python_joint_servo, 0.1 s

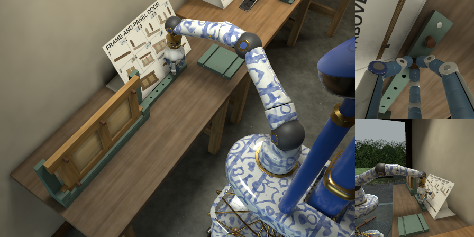R joints 31 58 44 60 140 -74 5, 667 -145 47, 0 0 -100, -100 -6 0, 8, tips 0 -13 146, 9 5 147, -11 6 146. Torso joints 429. Base. Camera -23 717 1242, 35 -45 -82, -79 -62 0
arm.servo_j([0.545, 1.017, 0.776, 1.046, 2.442, -1.298, 0.080])
arm.gripper.move(0.008)
arm.move_thumb(0.000, -0.013, 0.146)
arm.move_index(0.009, 0.005, 0.147)
arm.move_middle(-0.011, 0.006, 0.146)
torso.move(0.429)
base.move(0.000, 0.000, 0.000)

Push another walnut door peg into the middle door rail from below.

arm.gripper.move(0.012)
arm.move_thumb(0.000, 0.007, 0.135)
arm.move_index(-0.015, -0.009, 0.127)
arm.move_middle(0.013, -0.008, 0.128)
